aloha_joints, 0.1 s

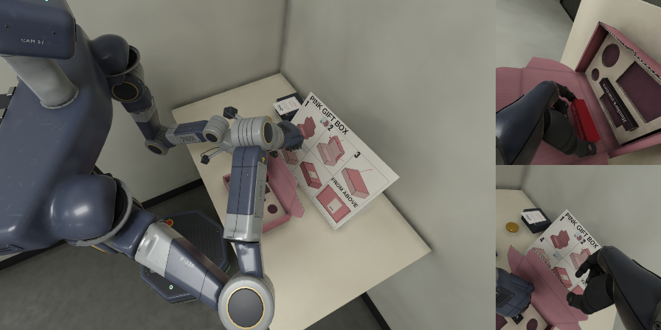R joints 34 88 -70 107 68 -76 37, 481 -29 1182, 7 4 -100, 81 58 8, 17, tips 15 25 125, 15 69 125, 6 44 74, -10 41 66, -22 39 59. L joints 5 5 -33 115 5 -73 -50, 439 30 974, 49 22 -84, -36 93 4, 53, tips 15 0 125, 15 -90 125, 6 -45 63, -11 -43 56, -22 -42 51. Torso joints 678. Base. Camera 319 -429 1779, 9 52 -85, 98 -18 -1
[0.083, 0.091, -0.581, 2.006, 0.086, -1.281, -0.880, 0.55, 0.015, 0.000, 0.125, 0.015, -0.090, 0.125, 0.006, -0.045, 0.063, -0.011, -0.043, 0.056, -0.022, -0.042, 0.051, 0.590, 1.536, -1.226, 1.868, 1.195, -1.325, 0.641, 0.17, 0.015, 0.025, 0.125, 0.015, 0.069, 0.125, 0.006, 0.044, 0.074, -0.010, 0.041, 0.066, -0.022, 0.039, 0.059, 0.678, 0.000, 0.000, 0.000]

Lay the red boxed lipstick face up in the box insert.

[0.103, 0.082, -0.567, 1.902, 0.190, -1.164, -1.003, 0.39, 0.015, -0.011, 0.126, 0.015, -0.079, 0.126, 0.006, -0.045, 0.063, -0.010, -0.043, 0.056, -0.022, -0.042, 0.051, 0.590, 1.537, -1.225, 1.869, 1.196, -1.326, 0.643, 0.17, 0.015, 0.024, 0.125, 0.015, 0.068, 0.125, 0.006, 0.044, 0.074, -0.009, 0.041, 0.066, -0.021, 0.039, 0.059, 0.678, 0.000, 0.000, 0.000]
